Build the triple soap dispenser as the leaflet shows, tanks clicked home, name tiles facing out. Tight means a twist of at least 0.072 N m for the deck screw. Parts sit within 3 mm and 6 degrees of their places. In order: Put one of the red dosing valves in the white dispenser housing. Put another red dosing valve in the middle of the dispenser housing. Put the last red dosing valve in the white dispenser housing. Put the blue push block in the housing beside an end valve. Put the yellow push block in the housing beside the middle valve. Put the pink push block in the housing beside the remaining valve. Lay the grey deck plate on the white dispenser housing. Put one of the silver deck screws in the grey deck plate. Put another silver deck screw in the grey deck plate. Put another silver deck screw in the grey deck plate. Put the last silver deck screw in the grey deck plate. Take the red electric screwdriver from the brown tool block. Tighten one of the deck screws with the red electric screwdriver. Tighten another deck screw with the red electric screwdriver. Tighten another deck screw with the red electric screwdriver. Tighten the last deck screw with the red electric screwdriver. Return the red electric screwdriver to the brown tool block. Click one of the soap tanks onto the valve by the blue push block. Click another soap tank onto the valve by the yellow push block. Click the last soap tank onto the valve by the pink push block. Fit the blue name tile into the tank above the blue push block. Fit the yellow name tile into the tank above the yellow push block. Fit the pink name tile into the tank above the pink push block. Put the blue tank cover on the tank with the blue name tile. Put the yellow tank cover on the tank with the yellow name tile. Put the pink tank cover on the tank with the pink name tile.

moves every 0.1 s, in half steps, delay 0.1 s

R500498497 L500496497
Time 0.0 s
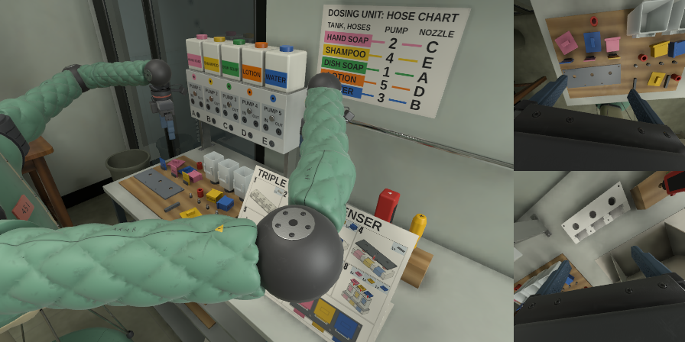C531 R542607437500600500548500412110e509568315 L416612504500600500548500412110e307576565

R499492499 L500492497
R497480497e502490513 L499480499e510486501
R497464497e502472513 L499464499e508468500
R498452496e502462513 L498452496e510460501
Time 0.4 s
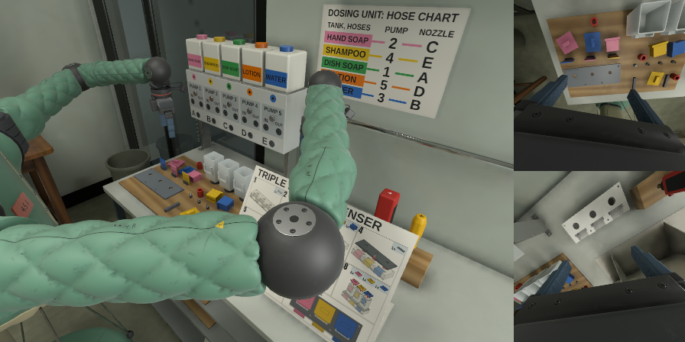C531 R542605437500600500548500412110e509567315 L416609505500600500548500412110e307574565

R498444496e501460514 L498444496e513458501
R500448497e502462515 L500448497e511458500
R499460499e502468515 L500458497e510464501
R500462497e501468514 L500460497e510466504
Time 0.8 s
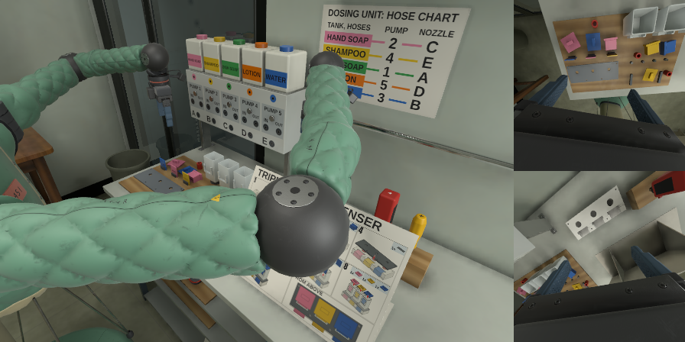C531 R542594437500600500548500412110e509557315 L416598504500600500548500412110e308564565

R500456497e502464513 L500456497e510462501
R500454497e502464513 L497454497e510460501
R497456497e502464513 L497458497e510460501
R497470497e502472513 L498470496e510466501
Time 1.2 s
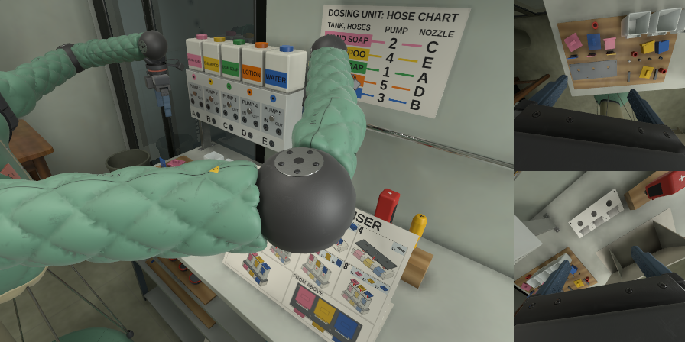C531 R542585437500600500548500412110e509548315 L416589504500600500548500412110e307555565

R500486497 L500484497e510484501
Le510500501
hold
hold
